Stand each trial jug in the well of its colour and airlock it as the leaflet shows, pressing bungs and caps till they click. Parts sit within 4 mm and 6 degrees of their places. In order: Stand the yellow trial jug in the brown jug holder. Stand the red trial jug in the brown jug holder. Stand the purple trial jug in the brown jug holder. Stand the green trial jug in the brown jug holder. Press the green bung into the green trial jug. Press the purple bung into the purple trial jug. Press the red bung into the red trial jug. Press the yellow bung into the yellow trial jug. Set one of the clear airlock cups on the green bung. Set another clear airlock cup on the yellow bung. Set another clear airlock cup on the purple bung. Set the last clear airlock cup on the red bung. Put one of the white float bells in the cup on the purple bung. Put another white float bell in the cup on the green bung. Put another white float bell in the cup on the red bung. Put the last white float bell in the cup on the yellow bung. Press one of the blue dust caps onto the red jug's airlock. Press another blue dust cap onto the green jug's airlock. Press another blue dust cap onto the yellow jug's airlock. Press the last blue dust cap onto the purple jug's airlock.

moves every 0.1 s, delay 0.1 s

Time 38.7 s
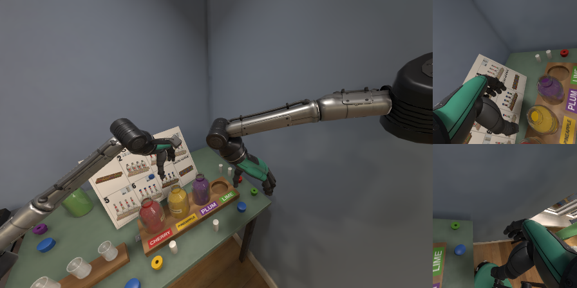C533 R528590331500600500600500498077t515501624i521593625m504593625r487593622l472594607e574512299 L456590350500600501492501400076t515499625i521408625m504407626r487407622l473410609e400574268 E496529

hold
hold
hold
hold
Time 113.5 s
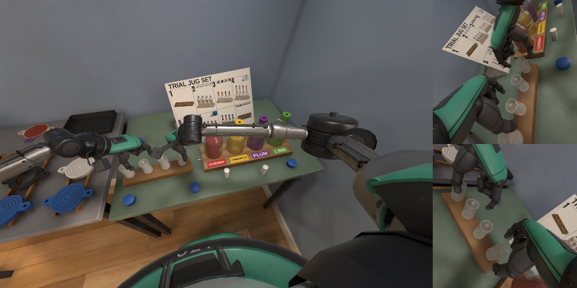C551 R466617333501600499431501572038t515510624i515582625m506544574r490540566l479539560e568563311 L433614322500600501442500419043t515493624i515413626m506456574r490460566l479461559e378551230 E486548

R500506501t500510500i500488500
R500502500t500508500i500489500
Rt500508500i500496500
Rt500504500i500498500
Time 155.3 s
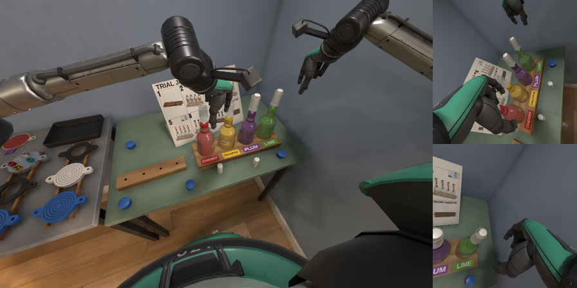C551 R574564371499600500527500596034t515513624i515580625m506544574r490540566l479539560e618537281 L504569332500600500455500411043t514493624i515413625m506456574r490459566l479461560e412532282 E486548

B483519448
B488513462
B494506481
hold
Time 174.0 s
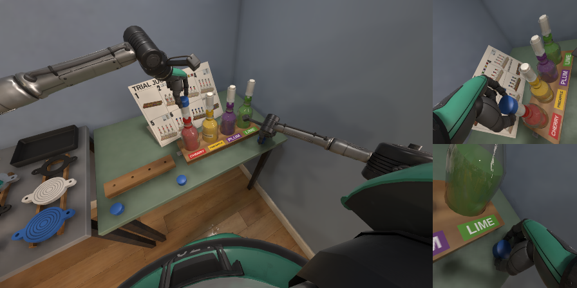C551 R561641377500600500550500587023t515519625i515572625m507543574r490540566l478539560e600567292 L471577363500600501482501402025t517482624i517428625m507455563r490457556l478458551e405534278 E486548

R501497501t501507499i502490498m500500499r500500499l501500499 L493474492t499510500i499487500m500501506r500502504l500502503
R501485504500498500500t502517496i503478494m500500497r500500497l501500497 L485469481t499513500i499485500m500502507r500503505l501502506
R500471508500496500500t502527492i503473491 L476475469499500500500t499509500i498489500m500501507r500501506l500501504
R500459514500494500500i503476492m500500497r500500497l501500497 L471494463m500500505l500500502
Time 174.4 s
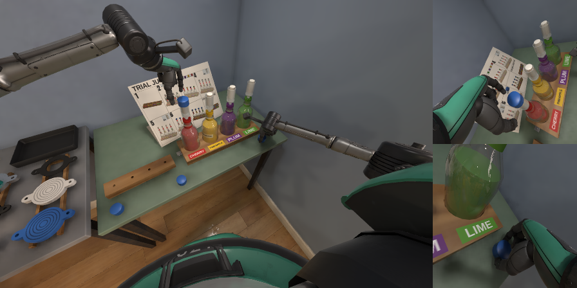C551 R562637378500600500548500588022t515520624i515569625m507543572r490540564l479539558e601566291 L466567357500600501482501402043t516493624i516414626m507457569r490460561l478460556e401531275 E486548

R499452519500492500500t502529492i504473491m500500497r500500497 L470515463m500500504r500500504l500500502e468506467
R498449522500491500500t502528492m500500497r500500497l501500498 L472530465e470509465
R497449521500490500500m500500497r500500497l500500498 L473534466
R496448520500490500500 L474536467r500500501l501500501
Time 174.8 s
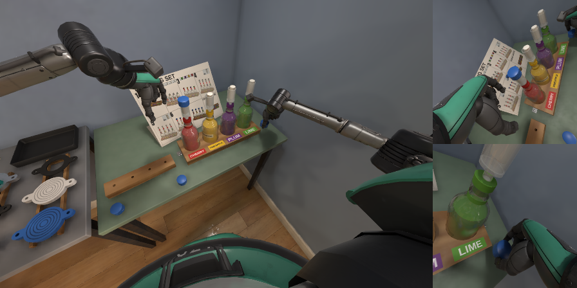C551 R561615388500600500535500594021t515520624i514569625m507543567r490540560l479539555e603559295 L453575340500600501482501402047t515496624i515411626m507457574r490460565l478460558e386534257 E486548

R495447518500490500500i505473491m500500497r500501497l500500498e497483511 L474536467
R492447516500490500500e495483512 L474536466
R491448514500490500500 L473535466l500501501
R489448513500490500500m500501498r500501499l500501499 L473536467
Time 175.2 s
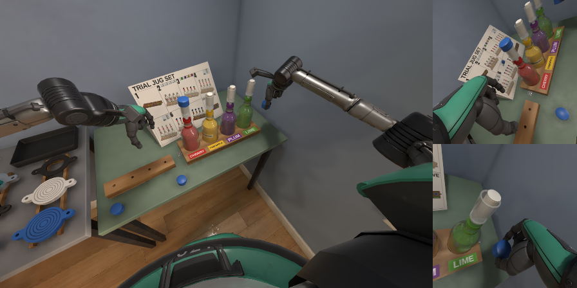C551 R558595394500600500523500597021t515521624i516569625m507543565r490540558l479539553e601553298 L443589328500600500482500402047t515496624i515411626m507457574r490460566l479460559e379538244 E486548

R488448512500490500500 L474535467
R486448511500490500500 L474535467499500501500
R482452510500489500500m500501499r500501499l500501499 L474535467
R474467509501486500500 L474535467
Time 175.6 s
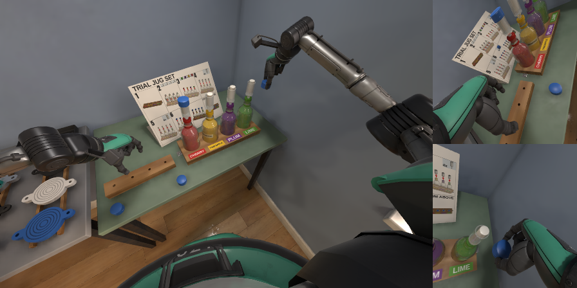C551 R552571399500600500506500600021t515521624i517569625m507545563r490541557l478540552e594547306 L431606312500600500482500402047t515496624i515411626m507457574r490460566l479461560e375540222 E486548

R467485507501483500500 L474535467
R467498504500485500500r499501499l500501500 L474535467
R474503502500489500500 L474536467
R485504500500494500500e496499502 L473535467
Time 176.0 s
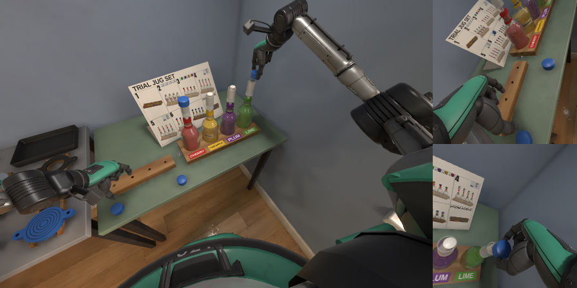C551 R539568401500600500484500599022t515521624i517569625m507545562r490543556l478542551e588546310 L420621297500600500482500402047t515496624i515411626m507457574r490460566l479461560e375537207 E486548

L475534469
L482531477
L489526486
L495516494
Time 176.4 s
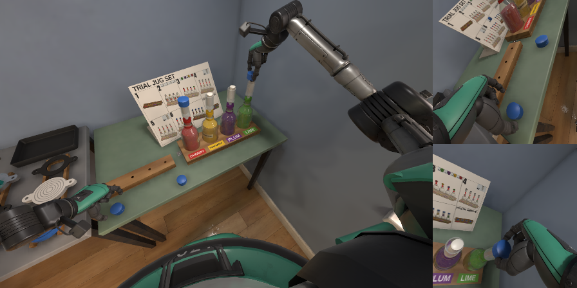C551 R537568401500600500483500598022t515521624i517569625m507545562r490543556l478542551e588545310 L412634287500600500483500402047t515496624i515411626m507457574r490460566l479461560e376536203 E486548

R500500501
hold
hold
Rt504528492
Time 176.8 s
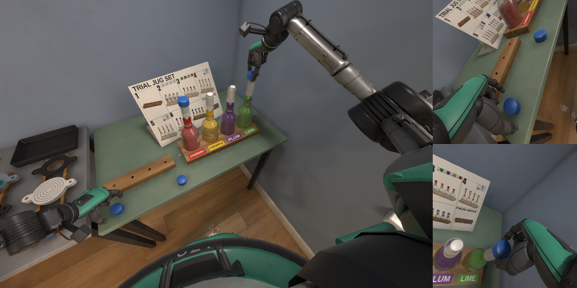C551 R537568401500600500483500598022t515521624i517569625m507545562r490543556l478542551e587545310 L412636287500600500483500402047t515496624i515411626m507457574r490460566l479461560e376536203 E486548

hold
R501501500
R502503501
R503504502
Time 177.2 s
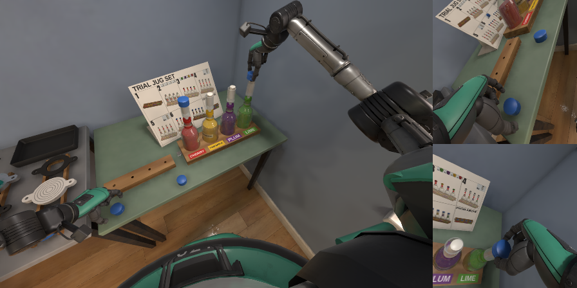C551 R538569401500600500483500599022t517520624i517569625m507545562r490543556l478542551e588545310 L412636287500600500483500402047t515496624i515411626m507457574r490460566l479461560e376536203 E486548

R503504502
R502504502
R501505501
R500506500
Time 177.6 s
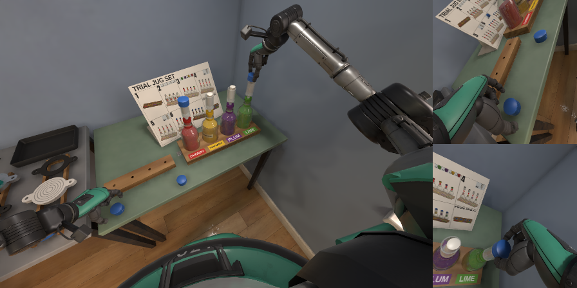C551 R539571402500600500483500599022t517520624i517569625m507545562r490543556l478542551e588546310 L412636287500600500483500402047t515496624i515411626m507457574r490460566l479461560e376536203 E486548

R500506500
R500505500
R500505500
R500505500
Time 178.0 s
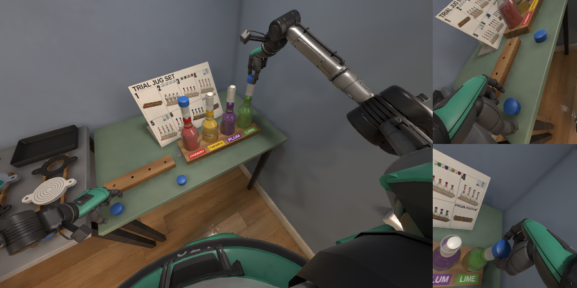C551 R539573402500600500483500599022t517520624i517569625m507545562r490543556l478542551e588547310 L412636287500600500483500402047t515496624i515411626m507457574r490460566l479461560e376536203 E486548

R500506499
R500507499
R500506500
R500506500
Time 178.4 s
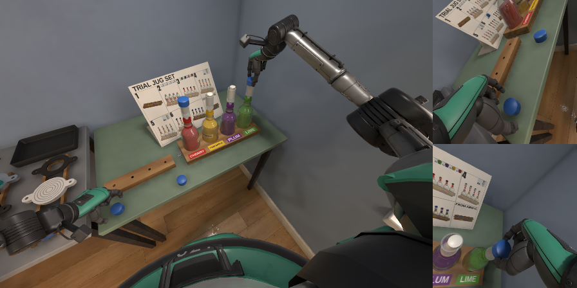C551 R539575402500600501483499599022t517521624i517569625m507545562r490543556l478542551e588548309 L412636287500600500483500402047t515496624i515411626m507457574r490460566l479461560e376536203 E486548

R500507500
R500500500
hold
hold
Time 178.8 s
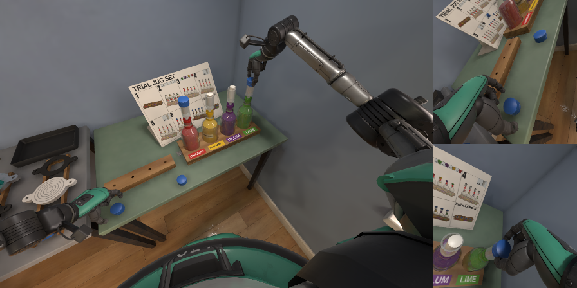C551 R539575402500600501483499599022t517521624i517569625m507545562r490543556l478542551e588548310 L412636287500600500483500402047t515496624i515411626m507457574r490460566l479461560e376536203 E486548

hold
hold
hold
hold
Rt501519496i501482495 L499510502t500495500i500503500
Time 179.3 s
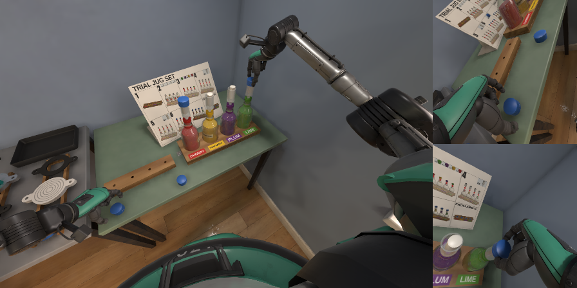C551 R538575402500600500483500599022t517521624i517569625m507545562r490543556l478542551e588548309 L412636287500600500483500402047t515496624i515411626m507457574r490460566l479461560e376536203 E486548

R500502500t500504499i500496499 L498519503t500489500i500509500
R500502500t500499500i500501500 L498516502t500487500i500511500
Rt500499500i501501500 L499508501t500488500i500511500
Rt500498500i501501500 Lt500490500i500512500
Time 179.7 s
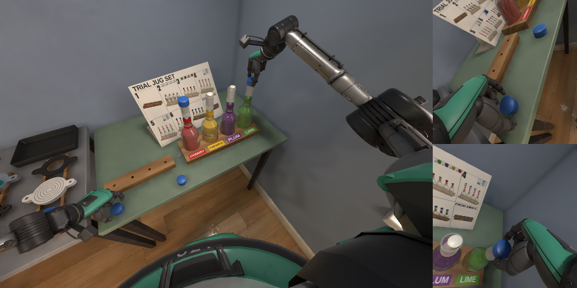C551 R538576402500600500483500599024t517519624i516571625m507545562r490543556l478542551e588548309 L411641288500600500483500402033t515486624i515419626m507457574r490460566l479461560e376539206 E486548

R500498499500499500500t500498500i500502500 Lt500492500i500505500
R495489493500498500500t500494500i500507500m500499503r500499502l500499501 Lt500499500i500506500
R487480485500496500500t499490500i499512500m500499506r501497503l501498505 Lt501494499i501511498m500500499r500500499l500500499
R476480473500492500500t499488500i499515500r500498506l500499503 L500500500t502483496i503521494m500500497r500500497l501500497
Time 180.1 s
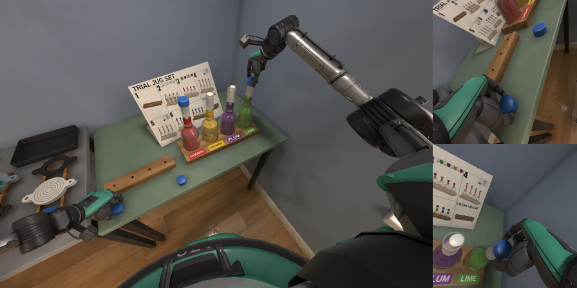C551 R537573400500600500481500598031t516514624i516576625m507544564r490542557l478541552e589547309 L411642288500600500483500402022t515479624i515428626m507457574r490460566l479461560e375539206 E486548

R468486463500489500500m500500506r500499504l501498503 L501498501t503472492i504527490m500500497
R464492458500488500500m500500506l501498503 L505488504i503525491m500500497r500500497l501499497
R463495457499487500500r500500502 L510476510t502470491i503527491m500500497r500500497
R463499457499487501500r500500502 L518469519500501500500m500500497r500500497l500500498
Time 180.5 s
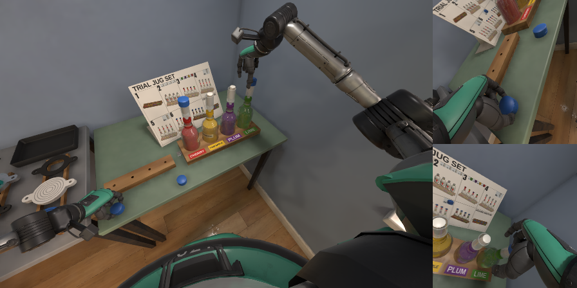C551 R526568387501600501468499595047t515504624i515589625m507544571r490540562l479539556e591548308 L412640288500600500483500402020t515479624i515431625m507457571r490460563l479461556e376539206 E486548

R463501457499487501500r500500502l500500502e501502499 L525466526500502500500m500500497r500500497l500500498
R462503457499487500500m499500501r500500502 L529465529500502500500
R463505457499487500500r500500502l500501501 L529464529500502500500t503473492m500500497r500499497l500499498
R465513459499488500500l500501501 L528464529500502500500
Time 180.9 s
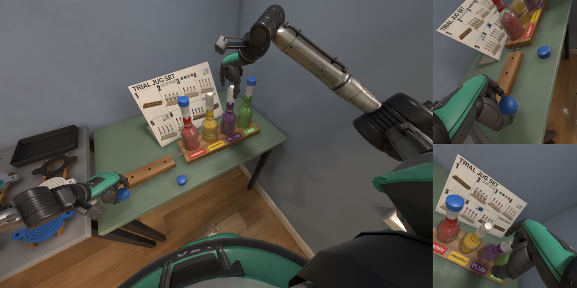C551 R510568369500600501451499587048t516504624i515589625m506544574r490540564l479538559e591549307 L421626298500600500481500402019t515478624i514430625m507457567r491460559l479460554e375539210 E486548

R467523462499489500500 L528464529t503474493i505526492m500499497l500499498
R469531465499490500500 L529464530500502500500t502475493i504525492r499499499
R471536467499490501500 L529464530r499499499l500499499e504501538
R474540470500491501500 L528464530500502500500m500499499e506497540
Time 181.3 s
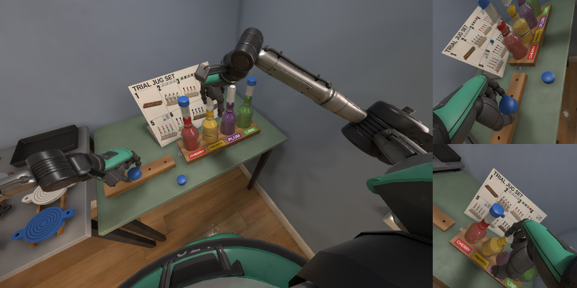C551 R494579350501600500436500577048t516504624i515589625m506544574r490540566l478539560e587557307 L435609313500600500477500403020t515478624i515431625m507456563r490459557l478459551e375542227 E486548

R476543472500492500500 L528464529i504524492r500499499
R477544472500492500500 L529464529500502500500t502476494i504524493
R477544473500492501500 L529464529
R478544473500492501500 L528464529501502499500
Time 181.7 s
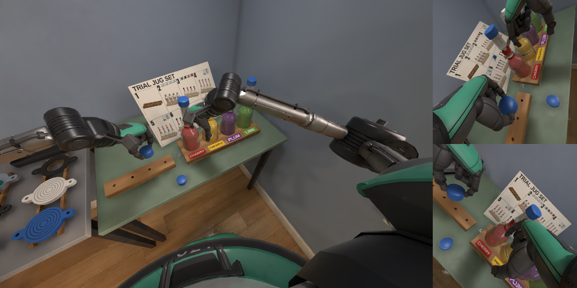C551 R485595340501600500428500569048t516504624i515589625m506544574r490540566l478539560e585563305 L445596324500600499476499403021t515479624i514431625m507455563r490458556l478458551e378541240 E486548

R478544473500492500500e488518495 L528463529t502477494i503522493r500499500
R477544473500492500500e486517495 L528463529501501500500t502478494i503521493
R477544473500492500500 L529464529500502500500t502479495i503520494
R477544473500493501500 L529464529t502478494
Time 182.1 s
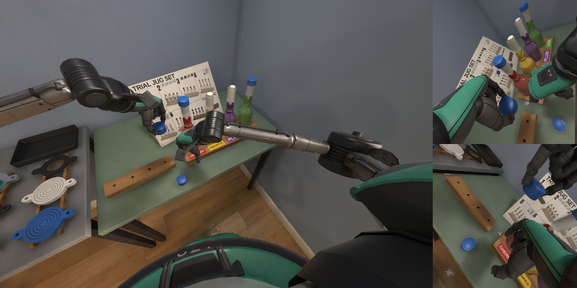C551 R476614328500600500420500560048t516504624i515589625m506544574r490540566l478539560e580571303 L457580336500600500474500404021t515479624i514431625m507455563r490457556l478458551e385537257 E486548

R478543474500493501500 L529466529500502500500t502474493i504524493e528483533
R483537479500494500500 L531471531501502500500i504525492
R488529486500496500500 L533480534501502500500t502474492
R494517493500498501500 L536492537501502500500t502475493
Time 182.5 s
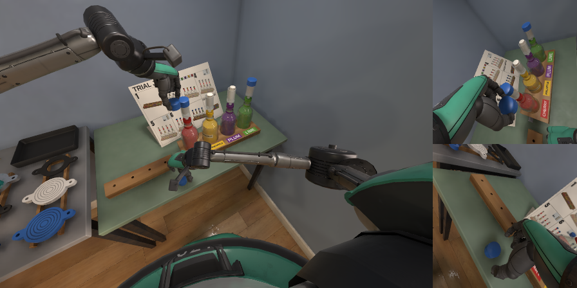C551 R467632318501600500414501552048t516504624i515589625m506544574r490540566l478539560e572580299 L469567349500600499470499404021t515479624i514431625m507455563r490457556l478458551e398531272 E486548

L537500538501502500500i504524492
R501500500 L537507538501502500500t502476493
L535511536
L528513529501501500500e539501515
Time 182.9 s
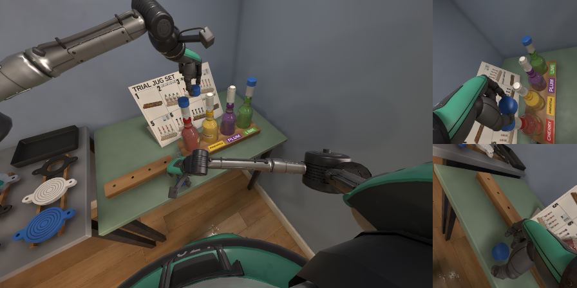C551 R465637316500600500413500550048t516504624i515589625m506544574r490540566l478539560e571582298 L487566367500600499467499406021t514479624i514431625m507455563r490457556l478458551e421531286 E486548

L519513521
L509508511t503474493
hold
L499500500
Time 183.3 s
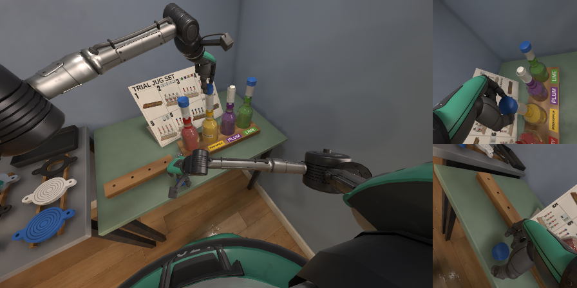C551 R465636316500600500413500550048t516504624i515589625m506544574r490540566l478539560e571581298 L494570375499600499466499406021t515479624i514431625m507455563r490457556l478458551e429531289 E486548

hold
hold
L501502501t502475493
L502504502
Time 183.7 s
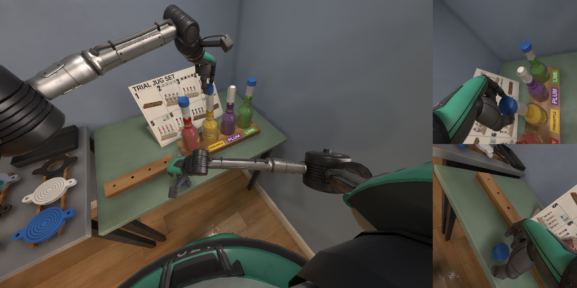C551 R465636316500600500413500550048t516504624i515589625m506544574r490540566l478539560e571581298 L494570375500600500466499406021t515479624i514431625m507455563r490457556l478458551e429531289 E486548

L502505503
L501505502
L499505500
L499505499
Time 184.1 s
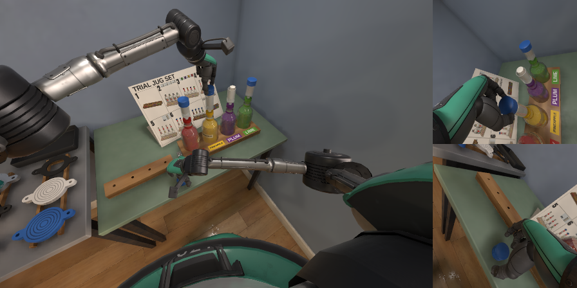C551 R465636316500600500413500550048t516504624i515589625m506544574r490540566l478539560e571581298 L494572376500600500466499406021t515479624i514431625m507455563r490457556l478458551e430532289 E486548

L500506500
L500506500
L500505500
L500505500
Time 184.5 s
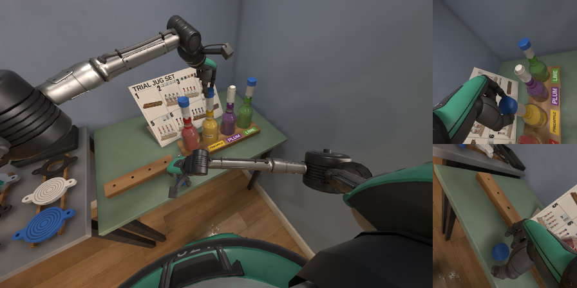C551 R465636316500600500413500550048t516504624i515589625m506544574r490540566l478539560e571581298 L494575376500600500466499406021t515479624i514431625m507455563r490457556l478458551e430533289 E486548

L500505500
L500506499
L500507499500501500500
L500508500
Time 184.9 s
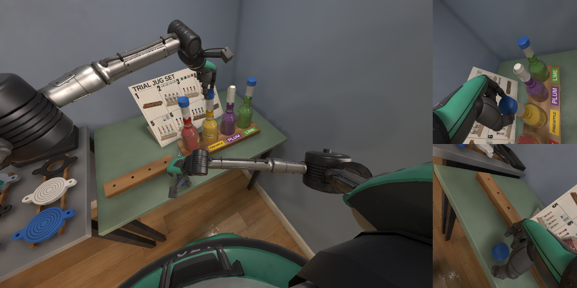C551 R465636316500600500413500550048t516504624i515589625m506544574r490540566l478539560e571582298 L494576376500600500466500406021t515479624i514431625m507455563r490457556l478458551e430534289 E486548

L500500501500500500500t502473492i504525492
hold
hold
hold
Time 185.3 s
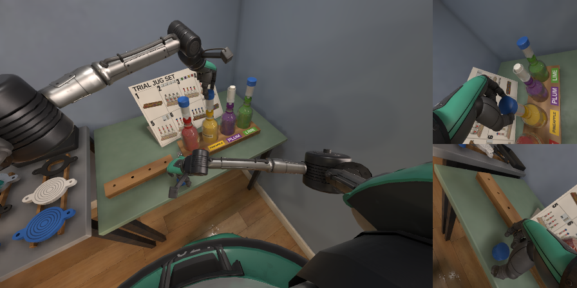C551 R465636316500600500413500550048t516504624i515589625m506544574r490540566l478539560e571582298 L494576376500600500466500406021t514478624i514431625m507455563r490457556l478458551e430534289 E486548

L499500499
hold
Lt502475493
hold
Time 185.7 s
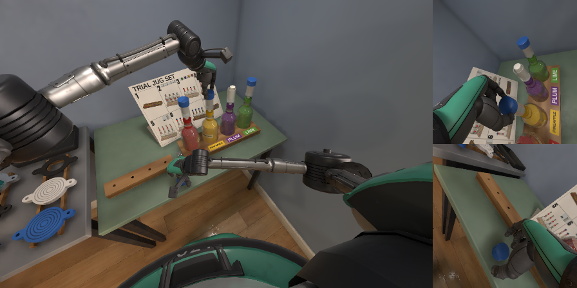C551 R465636316500600500413500550048t516504624i515589625m506544574r490540566l478539560e571581298 L494576376500600500466500406021t514478624i514431625m507455563r490457556l478458551e429534289 E486548

R500504502t500506500i500495500 L500501500t501486497i502514497
R500512506t500512500i500489500 Lt500499500i500501500
R500516507t499512500i499488500 L500502500t500501500i500499500
R500512505t499511500i499488500 Lt500501500i500499500
